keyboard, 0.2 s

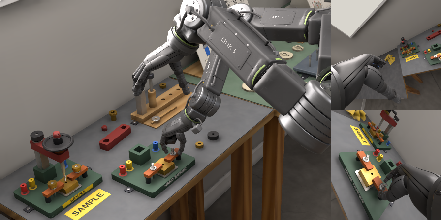R -39 947 1389, -3 100 0, -96 -3 27, 16, tips 13 20 105, 13 61 105, 6 37 55, -8 35 49, -18 34 45. L -41 538 1022, 0 100 0, 97 0 -26, 81, tips 13 10 103, 18 -89 104, 3 -90 105, -11 -90 102, -24 -88 86. Base. Camera 1010, -3 50 87, 100 7 0

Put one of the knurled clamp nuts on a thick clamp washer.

R> f1 z2 middle 0 -1 3 ring 0 0 4
